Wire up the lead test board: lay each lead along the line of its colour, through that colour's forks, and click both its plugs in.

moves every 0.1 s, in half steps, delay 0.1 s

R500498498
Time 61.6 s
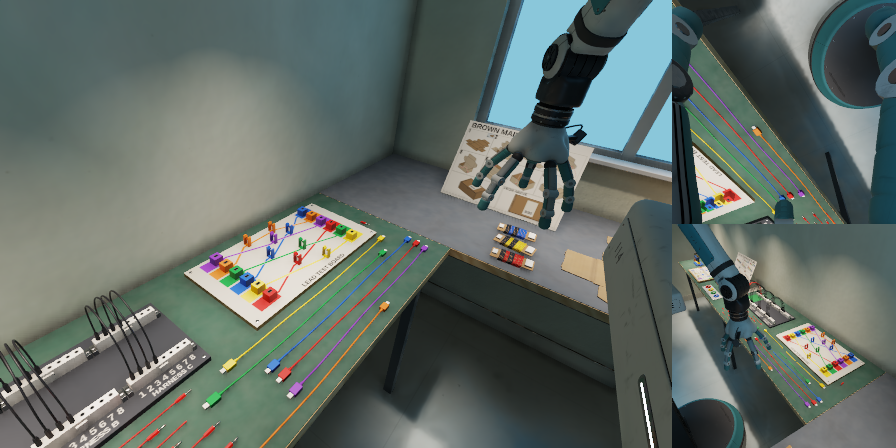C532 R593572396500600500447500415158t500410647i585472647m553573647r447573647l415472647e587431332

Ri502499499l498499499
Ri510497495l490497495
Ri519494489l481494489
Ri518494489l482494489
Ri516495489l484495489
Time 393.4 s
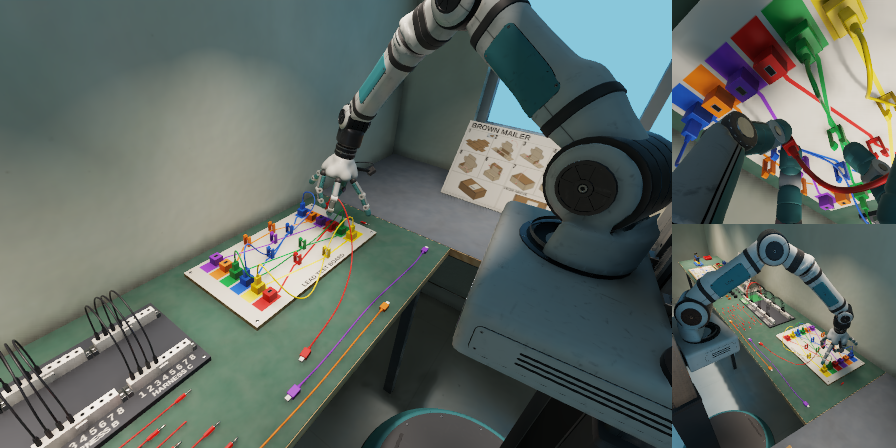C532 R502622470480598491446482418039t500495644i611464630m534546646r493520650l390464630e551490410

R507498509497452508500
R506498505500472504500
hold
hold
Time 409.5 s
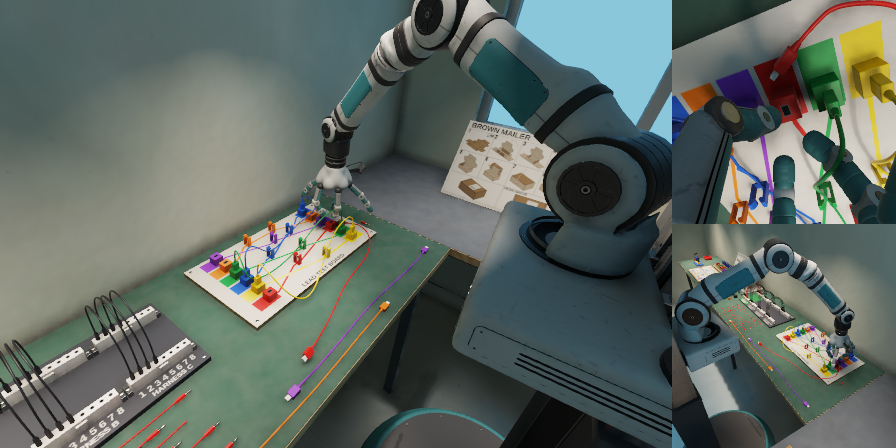C532 R503630474500600500464500407031t500484646i611464630m514518647r482525646l390464630e544498411

hold
hold
hold
hold
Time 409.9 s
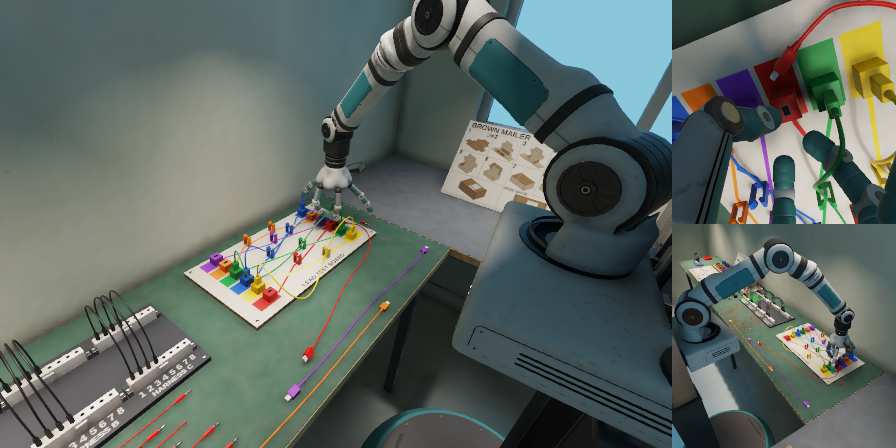C532 R503630474500600500464500407031t500484646i611464630m514518647r482525646l390464630e544498411

hold
hold
hold
hold
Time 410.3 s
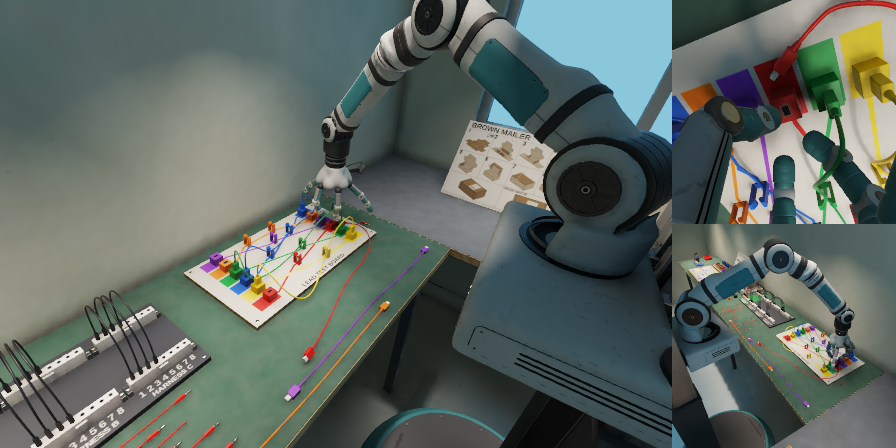C532 R503630474500600500464500407031t500484646i611464630m514518647r482525646l390464630e544498411

hold
hold
hold
hold
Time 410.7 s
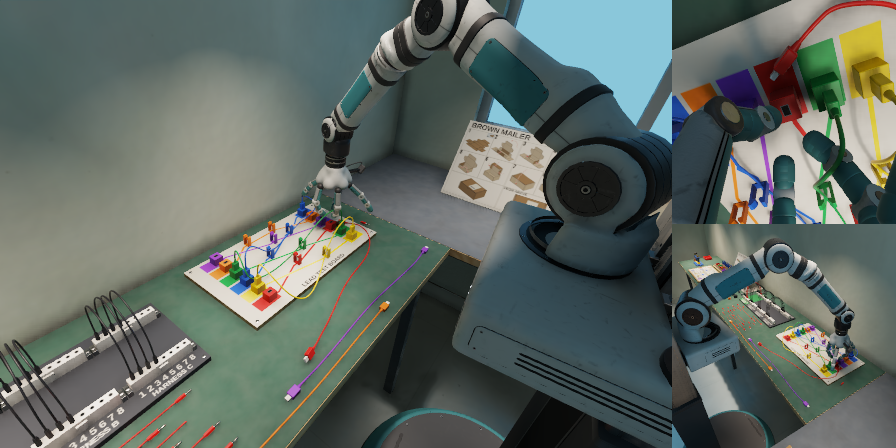C532 R503630474500600500464500407031t500484646i611464630m514518647r482525646l390464630e544498411

hold
hold
hold
hold
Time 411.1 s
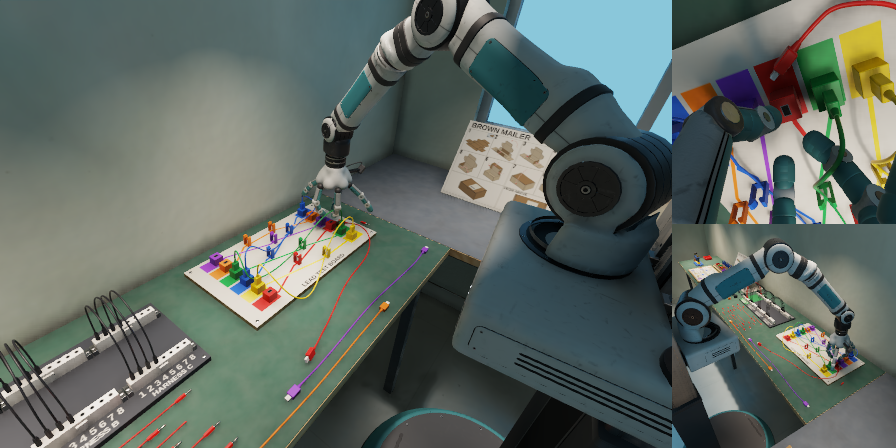C532 R503630474500600500464500407031t500484646i611464630m514518647r482525646l390464630e544498411

hold
hold
hold
hold
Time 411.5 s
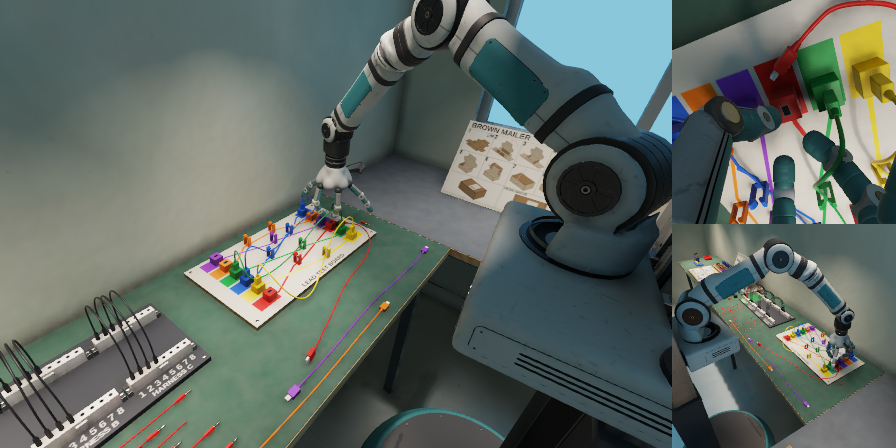C532 R503630474500600500464500407031t500484646i611464630m514518647r482525646l390464630e544498411

hold
hold
hold
hold
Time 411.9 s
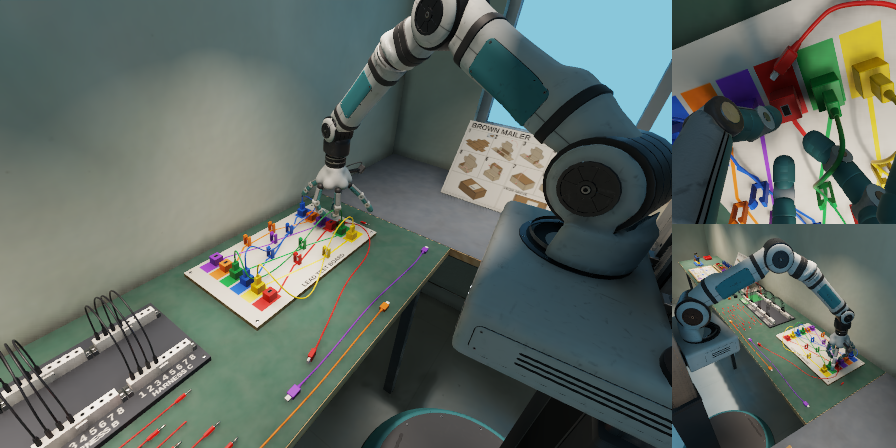C532 R503630474500600500464500407031t500484646i611464630m514518647r482525646l390464630e544498411

R497478506
R496460516
R503446526
R513442530
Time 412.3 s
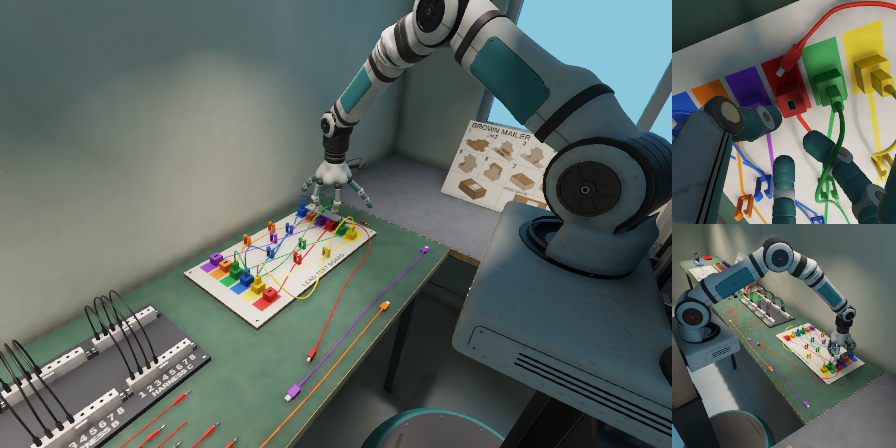C532 R502626475500600500464500407031t500484646i611464630m514518647r482525646l390464630e545497411

R519446526
R522460518
R517478510
hold
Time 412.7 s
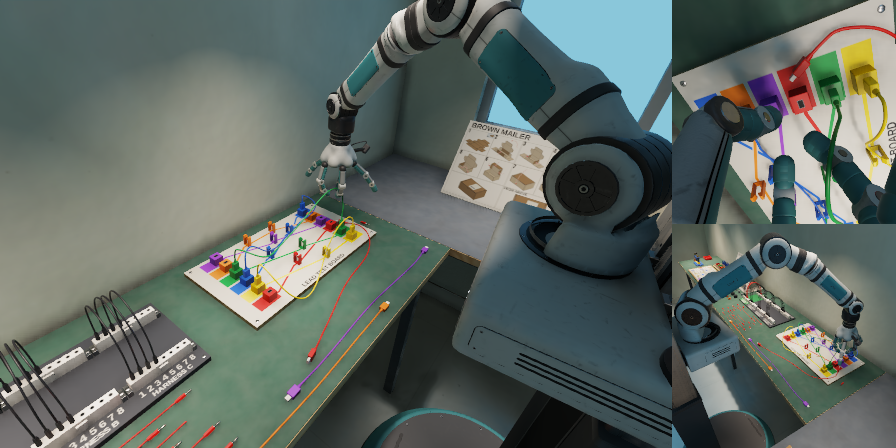C532 R506616481500600500464500407031t500484646i611464630m514519647r482525646l390464630e549493410

hold
hold
hold
hold
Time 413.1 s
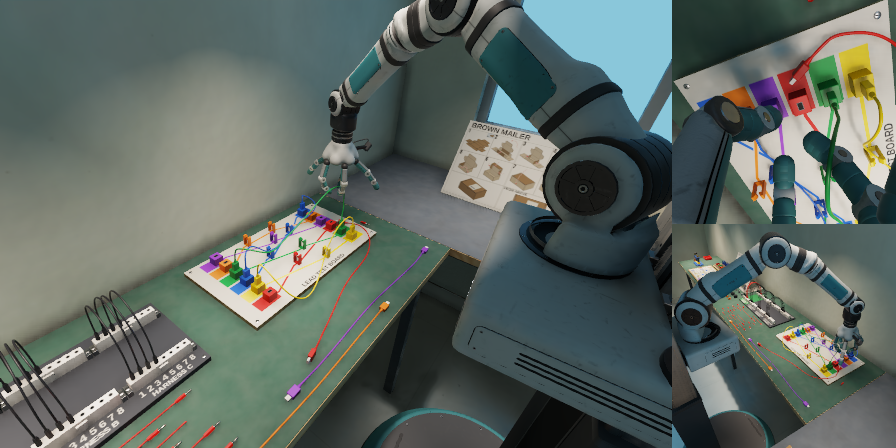C532 R506615482500600500464500407031t500484646i611464630m514519647r482525646l390464630e549492410

hold
hold
Rt500492500i501500500m507509499r505493500
Rt500488500i501499499m507509500
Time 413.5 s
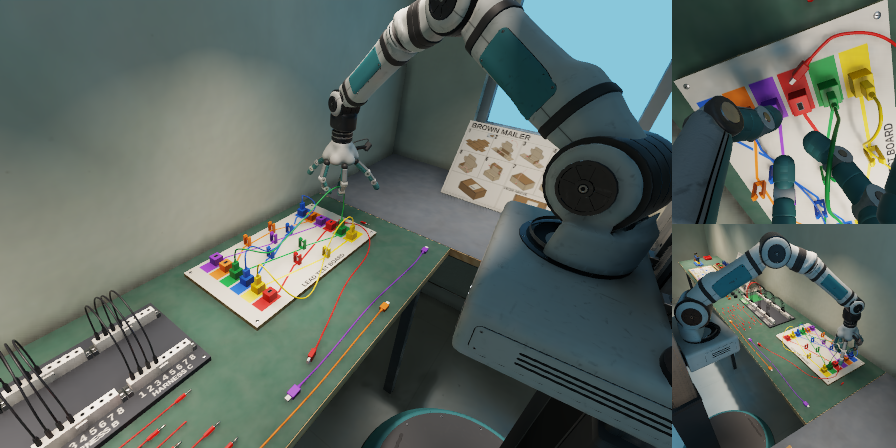C532 R506615482500600500464500407031t500484646i611464630m514519647r482525646l390464630e549492410

Rm514518505
Rm513518504
Rm514519503
Rm514519500
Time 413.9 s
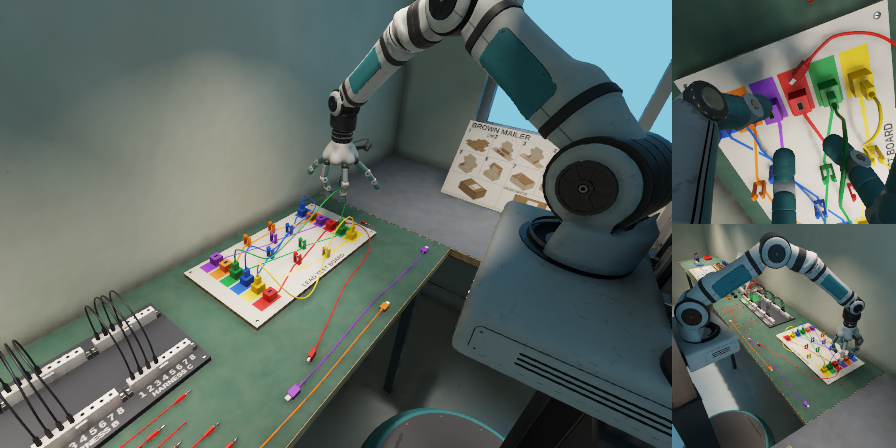C532 R506615482500600500464500407047t500472646i611464629m526536650r487518647l390464630e549492410

Rm514519498
Rm514519497
Rm514519495
Rm514519493
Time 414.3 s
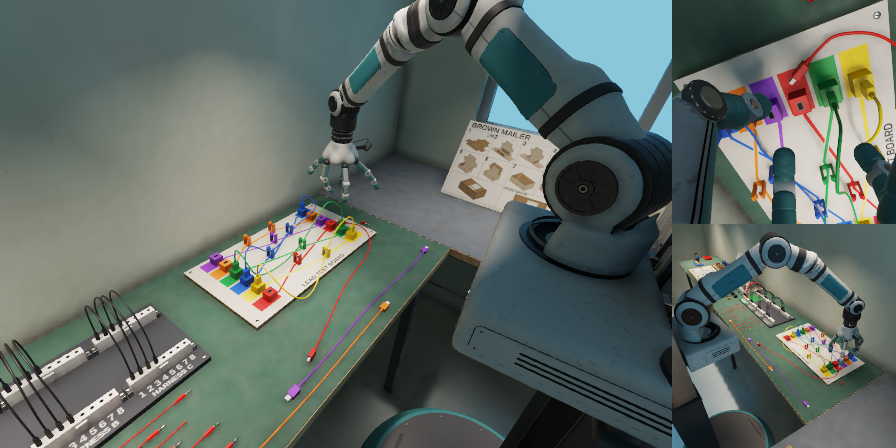C532 R506615482500600500464500407065t500472646i611464629m542558650r487518646l390464630e549492410

Rm513518491
Rm513518489
Rm512517487
Rm510513489
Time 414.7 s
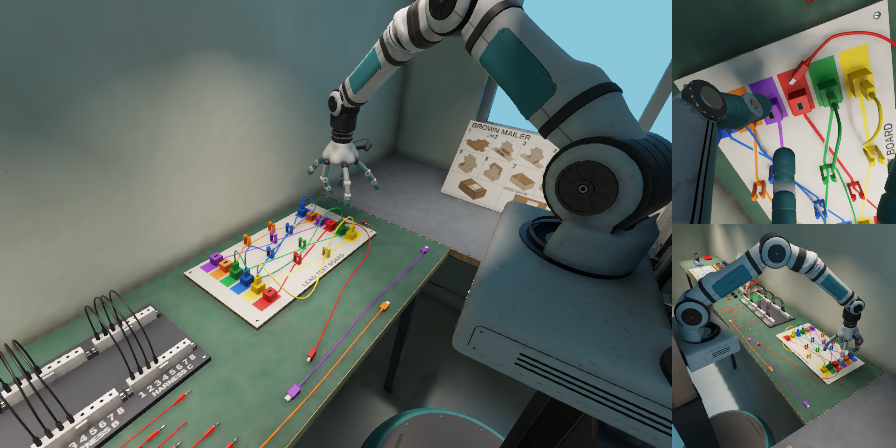C532 R506615482500600500464500407084t500472646i611464629m559581641r487518646l390464630e549492410

R504502498m505507494
R518518498496492504500m503504497
R535538496491484507500m502503498
R545558497487480509500m502502498
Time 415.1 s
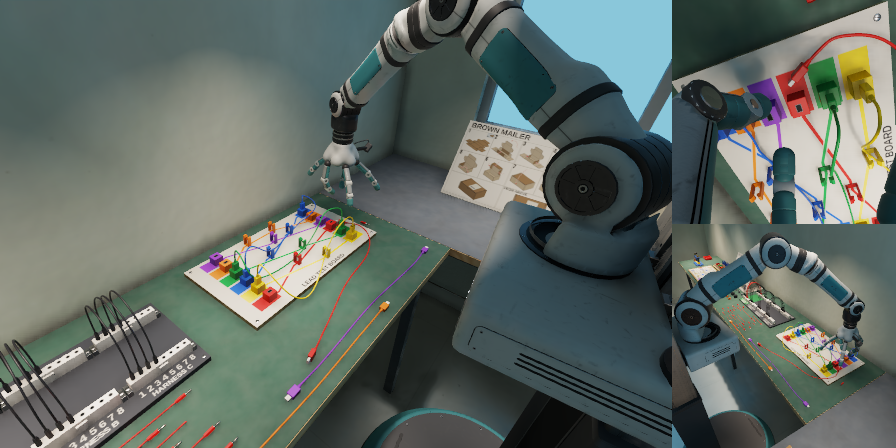C532 R508617481499600499466499406094t500472646i611464629m567593631r487518646l390464630e550493411

R545568495487480509500
R527562495491486505500
R509548495496494504500
R499526494500498502500
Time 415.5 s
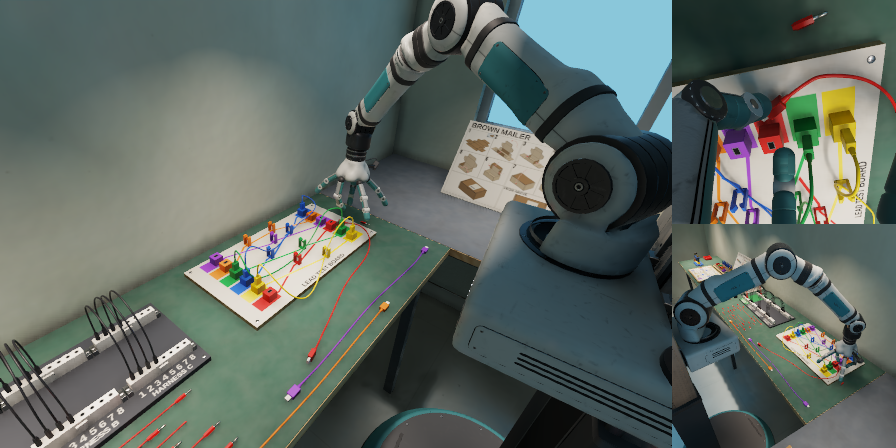C532 R516630480494599490480489403096t500472646i611464629m569594629r487518646l390464630e553501418

hold
hold
hold
R500510498
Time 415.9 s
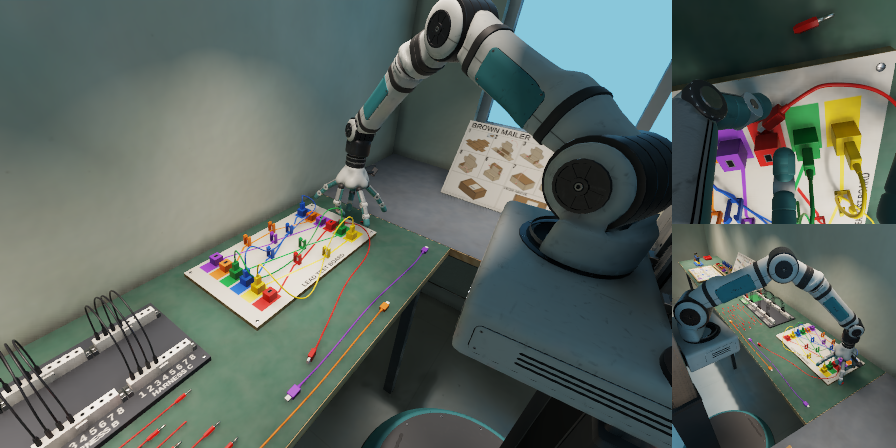C532 R516634480494599489481488403095t500472646i611464629m569594630r487518646l390464630e553503419

R498522498
R498528496
R500524498
R500518498
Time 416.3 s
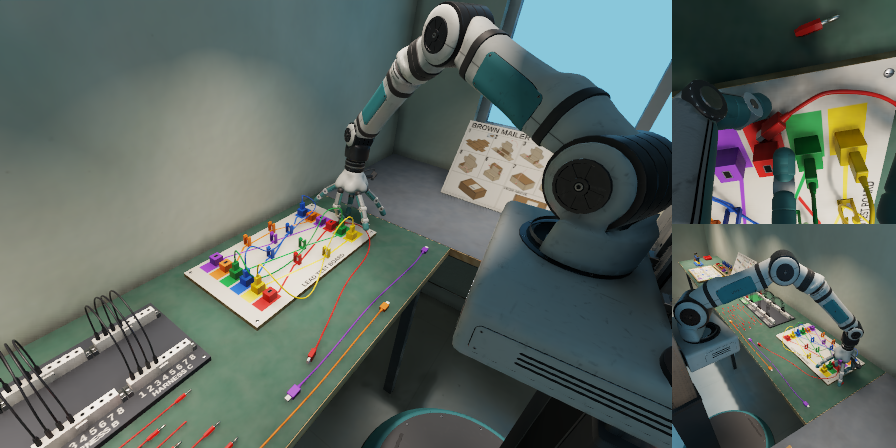C532 R515638480494599489481488403095t500472646i611464629m569594630r487518646l390464630e552506420

R502512500
R502504504
R501500508
R499498510502500498500
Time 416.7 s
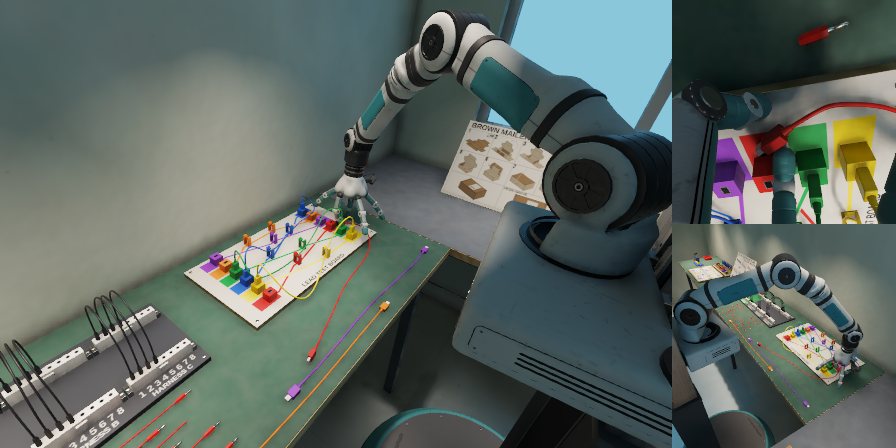C532 R515641480494599489480488403095t500472646i611464629m569594630r487518646l390464630e552508420

R499498512506500497500
R499500512511500495500
R499502510511500495500
R499500508509500495500
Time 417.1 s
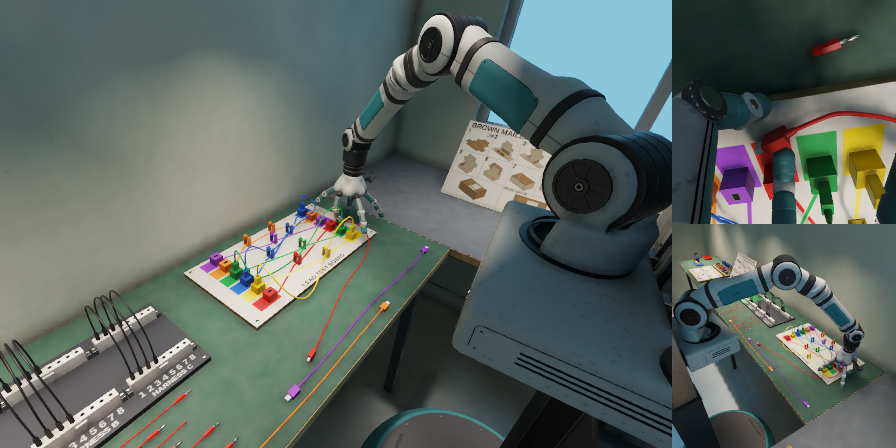C532 R515642483496600493480493402095t500472646i611464629m569594630r487518646l390464630e551509420

R501500508506500497500
R502500504504500498500
hold
hold
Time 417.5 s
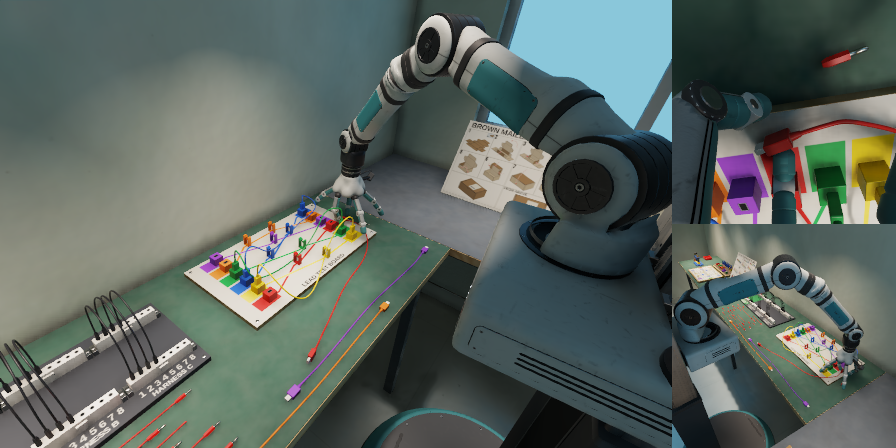C532 R515642485499600498480498402095t500472646i611464629m569594630r487518646l390464630e550509420

R500496498
hold
hold
R504498504
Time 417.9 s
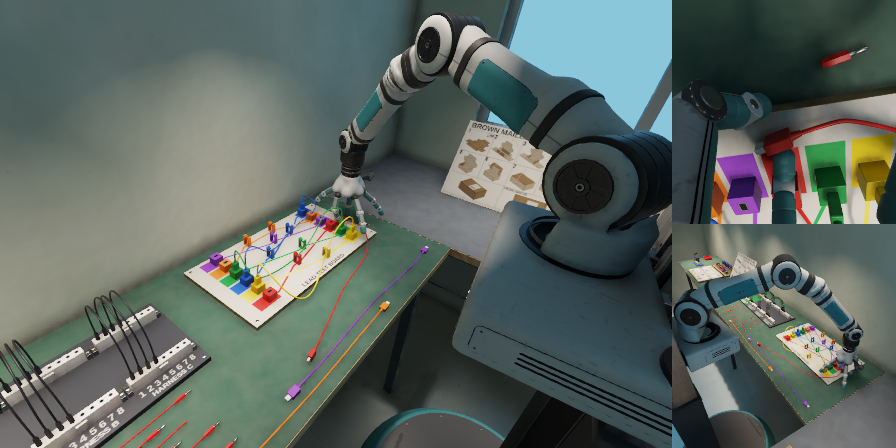C532 R515642485499600498480498402095t500472646i611464629m569594630r487518646l390464630e550509420

R507498509
R505498507
hold
R500494498
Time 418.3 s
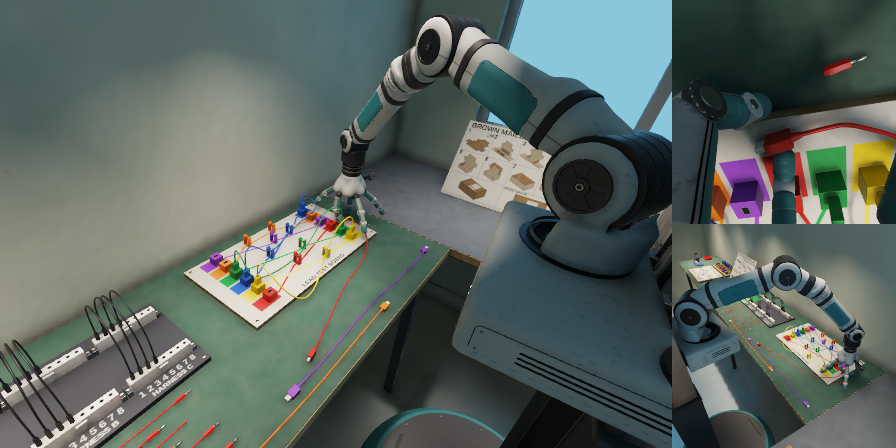C532 R516642486499600498480498402095t500472646i611464629m569594630r487518646l390464630e550510421

R498488496
R500478498
R502474502
R505480509
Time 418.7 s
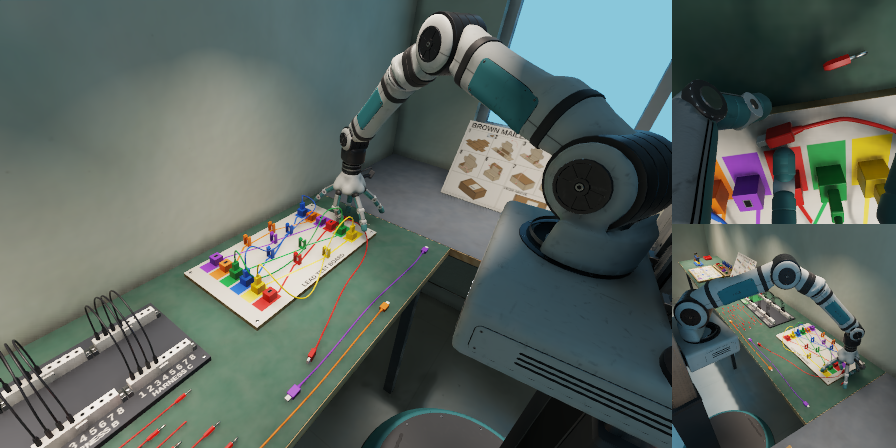C532 R515640486499600498480498402095t500472646i611464629m569594630r487518646l390464630e550508420

R507490515
R505500513
R502504504
R502504498
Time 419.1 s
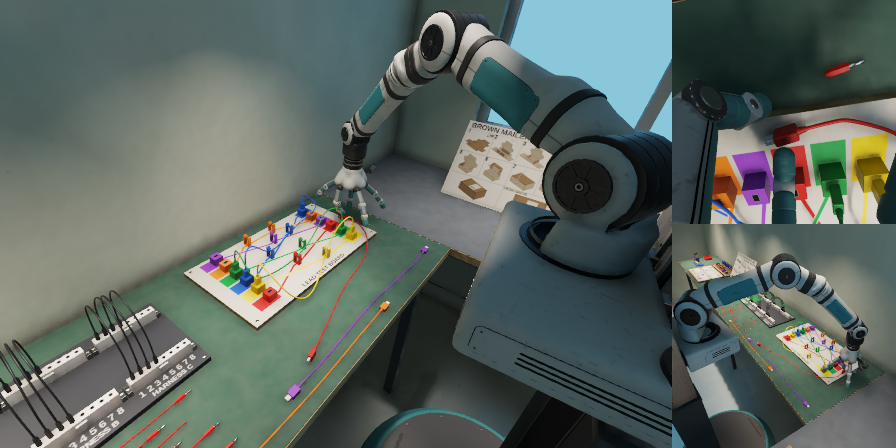C532 R516638489499600498480498402095t500472646i611464629m569594630r487518646l390464630e551509420

R500502498
R499500494
R497498490
R497498488
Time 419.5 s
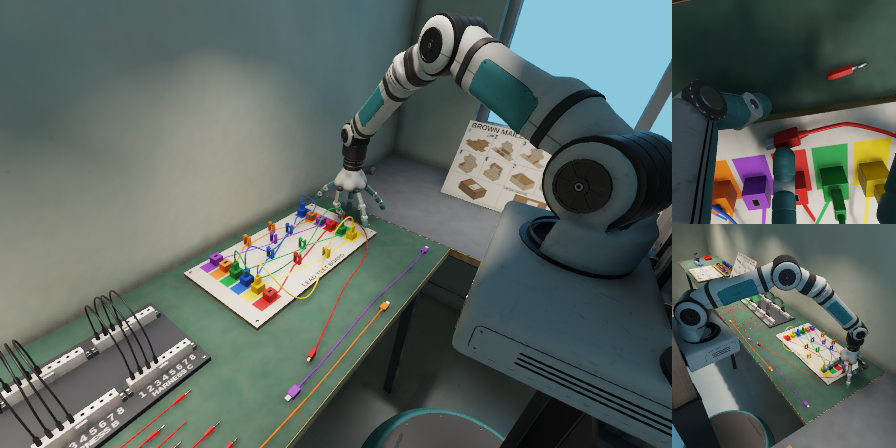C532 R516639489499600498480498402095t500472646i611464629m569594630r487518646l390464630e551509421

R497498488
R495496487
R495494489
R497492490
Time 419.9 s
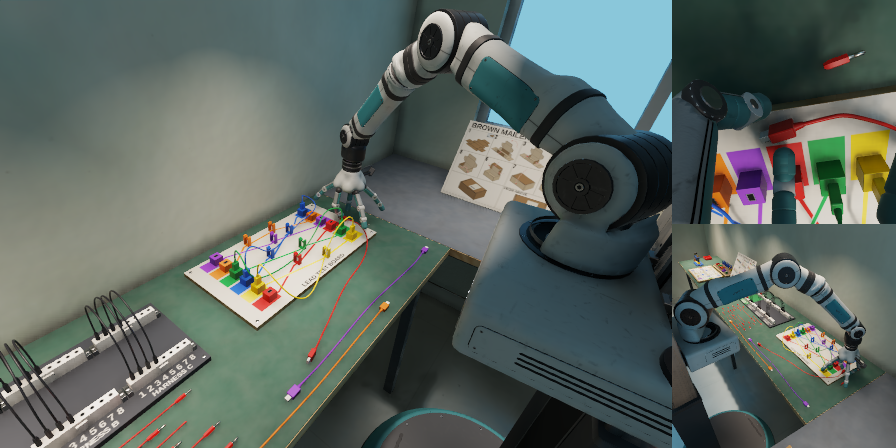C532 R515639487499600498480498402095t500472646i611464629m569594630r487518646l390464630e550508420

R499492490
R499494492
hold
hold
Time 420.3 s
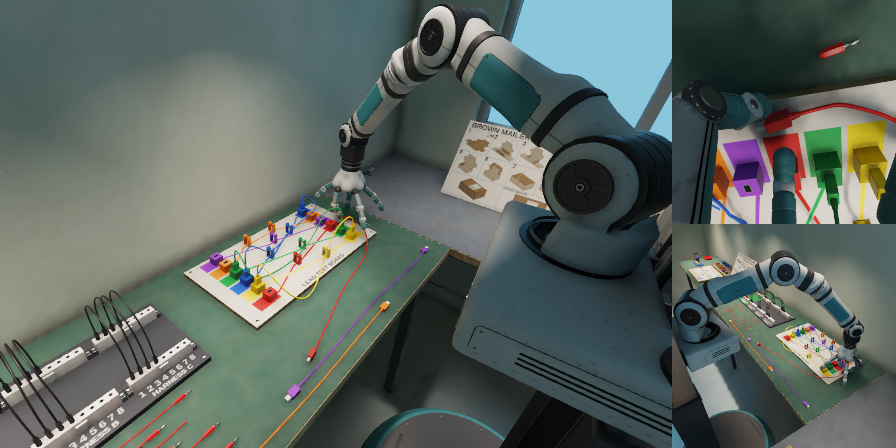C532 R514637485499600498480498402095t500472646i611464629m569594630r487518646l390464630e550506419

hold
R507500509
R512500517
R514502522
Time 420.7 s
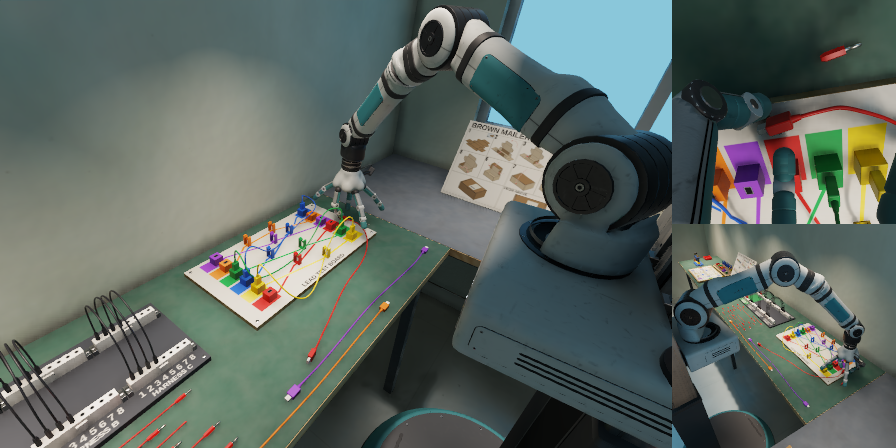C532 R515638486499600498480498402095t500472646i611464629m569594630r487518646l390464630e550507419

R510502517
R505502511
R502504502
R502504498
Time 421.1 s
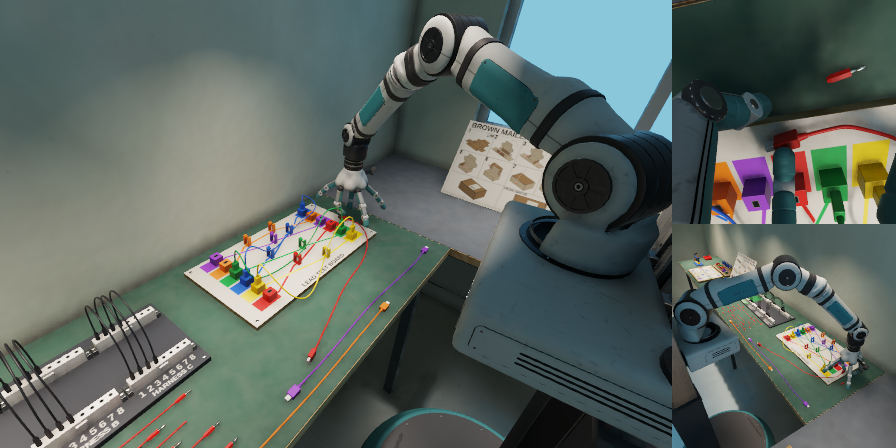C532 R517639490499600498480498402095t500472646i611464629m569594630r487518646l390464630e552509421

R500502498
R499502494r499501501
R497500490r499502501
R497500488r498504502
